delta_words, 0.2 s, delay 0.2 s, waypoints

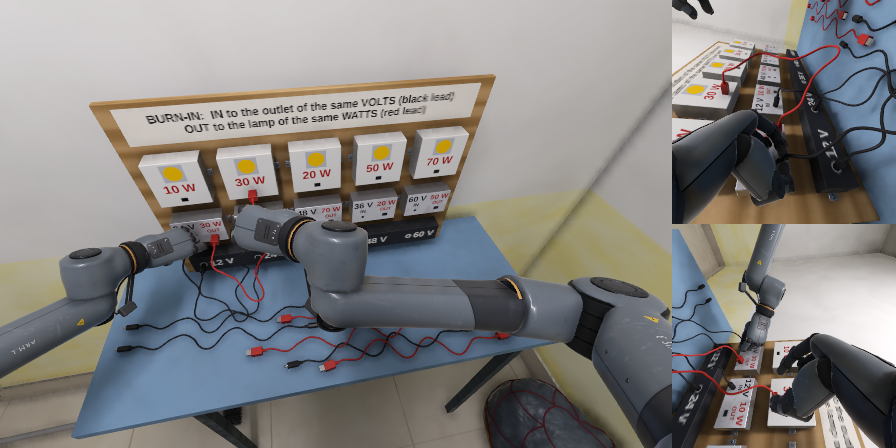R -135 391 370, -17 62 77, -96 -28 1, 17, tips 16 23 123, 26 69 125, 6 44 74, -13 40 67. L -351 554 464, -13 71 69, -91 20 -37, 0, tips 17 -32 108, 24 -48 105, 6 -45 63, -13 -42 57. Base. Camera 725, 0 71 70, 100 0 0

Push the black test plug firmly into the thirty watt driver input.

R down 2 away 5 tipaway 0 open 1t500500500i500501500m500500500r500500500 L left 1 down 1 tipaway 0t501498499i501491503m500502507r500502506 B500500498
